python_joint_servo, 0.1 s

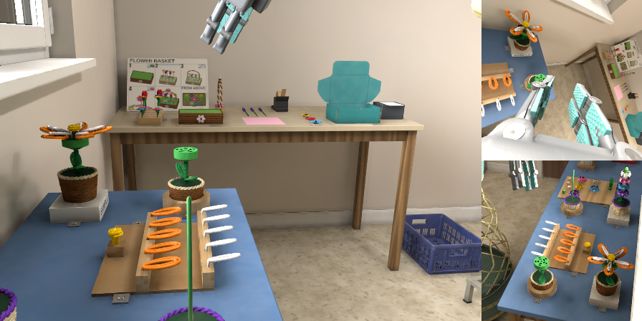R joints 145 42 47 128 81 89 86, 651 -277 384, 46 -52 -72, -34 -85 40, 38. Torso joints 628. Camera 516 585 377, 10 -96 -27, -99 -11 2
arm.servo_j([2.527, 0.741, 0.818, 2.238, 1.413, 1.561, 1.505])
arm.gripper.move(0.038)
torso.move(0.628)

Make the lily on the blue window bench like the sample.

arm.servo_j([2.412, 0.765, 0.844, 2.167, 1.501, 1.447, 1.325])
